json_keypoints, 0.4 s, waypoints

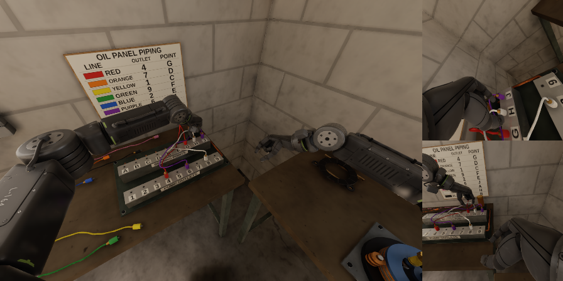R 501 -172 177, -22 65 -73, 97 22 -10, 17, tips 13 19 105, 13 60 105, 5 36 62, -8 34 56, -18 33 50. L 658 70 147, 12 11 -99, -82 57 -3, 17, tips 13 -18 104, 13 -60 105, 5 -37 63, -8 -34 57, -18 -33 50. Base. Head 0 42. Camera 138 -2 572, 74 0 -67, 0 -100 0
{"right": {"points": [527.5, -250.2, 264.7, 483.0, -176.4, 179.1, 518.6, -168.5, 175.3], "thumb": [12.8, 19.0, 104.6], "index": [12.9, 60.3, 105.2], "middle": [5.4, 36.3, 61.9], "ring": [-8.5, 33.7, 55.7], "little": [-17.8, 32.8, 50.0]}, "left": {"points": [644.0, 56.4, 265.0, 642.7, 80.8, 146.1, 673.2, 59.6, 147.2], "thumb": [12.6, -18.4, 104.5], "index": [12.9, -59.8, 105.5], "middle": [5.3, -36.6, 62.8], "ring": [-8.5, -34.0, 56.5], "little": [-18.2, -33.1, 50.3]}, "base": [0.0, 0.0, 0.000], "head": [0.001, 0.733]}

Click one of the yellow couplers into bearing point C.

{"right": {"points": [527.4, -249.6, 264.7, 483.1, -175.9, 179.1, 518.5, -168.1, 175.3], "thumb": [12.7, 18.7, 104.7], "index": [12.6, 60.4, 105.0], "middle": [5.4, 36.1, 61.9], "ring": [-8.5, 33.8, 55.6], "little": [-18.1, 33.3, 49.3]}, "left": {"points": [541.7, 83.4, 264.6, 515.9, 60.9, 148.1, 549.0, 44.3, 149.8], "thumb": [12.5, -18.5, 104.5], "index": [12.9, -59.4, 105.4], "middle": [5.3, -36.9, 62.3], "ring": [-8.8, -33.9, 55.9], "little": [-18.0, -33.1, 50.4]}, "base": [-0.1, -0.1, 0.000]}
